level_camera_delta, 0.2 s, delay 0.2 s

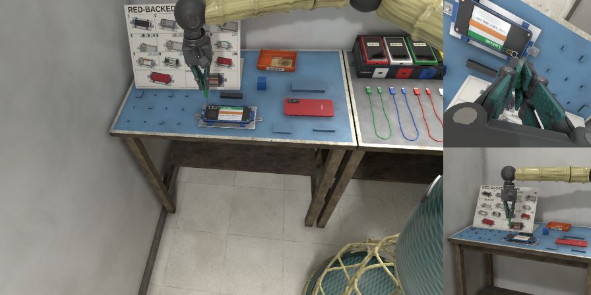R -117 625 728, 1 100 0, -100 1 -2, 6. Base. Camera 1585, -8 81 59, 100 9 0

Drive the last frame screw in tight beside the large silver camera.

R499507501500597500494 B500500500
